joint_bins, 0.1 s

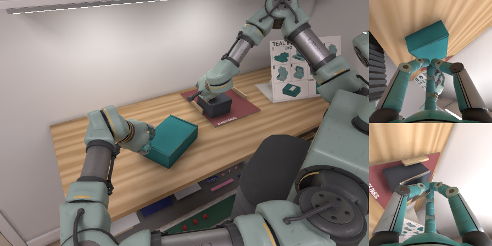R joints 128 16 -141 117 -139 94 -65, 557 -242 141, 56 -55 -62, 42 -46 78, 0, tips 0 -10 146, 4 2 146, -7 2 146. L joints 86 51 -77 103 -93 73 42, 530 131 140, 16 -65 -74, 97 24 0, 4, tips 0 10 147, 9 -5 147, -9 -5 147. Torso joints 257. Base. Camera 117 521 650, 45 -65 -62, -81 -59 3

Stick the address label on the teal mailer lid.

126 136 138 127 130 128 144 0 128 128 128 128 128 128 128 128 128 128 128 128 128 128 128 128 7 128 128 128 128 128 128 128 128 128 128 128 128 128
